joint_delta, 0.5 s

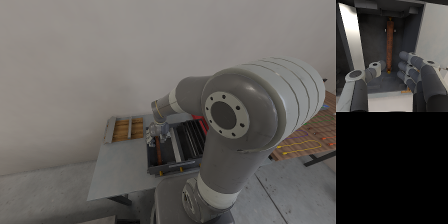R joints -7 2 11 135 -2 47 -92, 394 142 152, 1 13 -99, 0 99 13, 33, tips 0 -29 176, 30 27 178, 0 28 178, -30 27 178. Torso joints 742. Base. Camera 19 142 788, 68 -12 -72, -18 -98 0

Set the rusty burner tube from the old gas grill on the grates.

R493597502530532355540501t500500500i500500500m500500500r500500500 B500500500
